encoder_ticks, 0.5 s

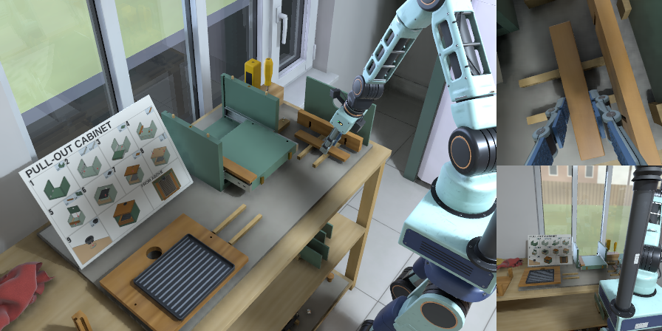R joints 36 43 14 122 9 -2 -37, 486 -165 50, 34 0 -94, -1 -100 0, 33. Torso joints 423. Base. Camera -112 958 1119, 47 -56 -68, -77 -64 0
2463,2541,2204,3432,2155,2026,1629,33,423,0,0,2048

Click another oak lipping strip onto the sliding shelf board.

2432,2429,2200,3479,2174,2083,1658,24,423,0,0,2048
